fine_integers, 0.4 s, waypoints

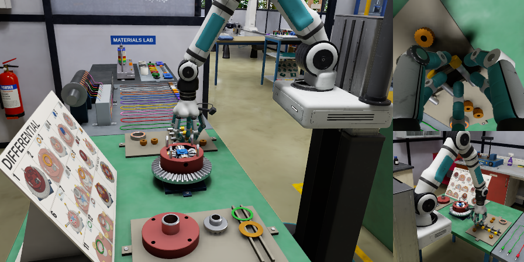R 504 -23 46, 0 0 -100, 99 14 0, 40, tips 0 -31 147, 25 -8 147, 16 22 147, -16 22 147, -26 -8 147. Base. Camera 565 1079 513, -8 -92 -37, -100 8 2
50387,-2288,4599,20593,23689,43,4017,0,-3054,14669,2537,-815,14660,1575,2200,14669,-1572,2153,14652,-2561,-846,14654,0,0,0

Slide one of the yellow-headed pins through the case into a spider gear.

50394,-2278,4679,20627,23643,47,3162,0,-2678,14465,1928,-616,14404,1184,1702,14414,-1183,1691,14396,-2020,-631,14398,-10,16,-1
